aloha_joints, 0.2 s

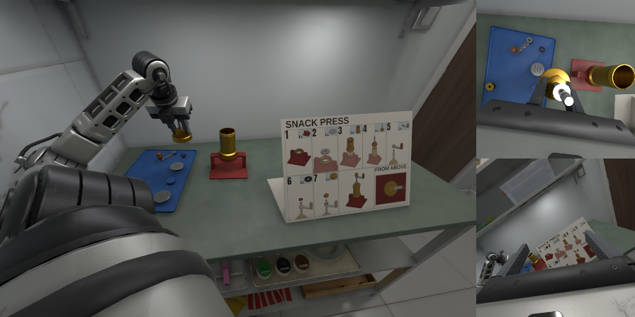R joints 55 44 -7 135 -106 68 40, 407 -124 1218, 68 73 -7, 68 -67 -31, 110. L joints -41 65 73 113 -114 106 38, 281 582 977, 28 28 -92, 72 -69 0, 32. Torso joints 343. Base. Head 50 36. Camera 96 67 1232, 52 62 -59, 76 -64 0
[-0.720, 1.136, 1.282, 1.979, -1.993, 1.850, 0.665, 0.29, 0.959, 0.777, -0.128, 2.359, -1.856, 1.183, 0.704, 1.00, 0.343, 0.000, 0.000, 0.000, 0.871, 0.627]

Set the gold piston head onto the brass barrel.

[-0.687, 1.302, 1.211, 1.873, -1.932, 1.800, 0.678, 0.22, 0.957, 0.777, -0.126, 2.359, -1.854, 1.182, 0.703, 1.00, 0.343, 0.000, 0.000, 0.000, 0.868, 0.627]
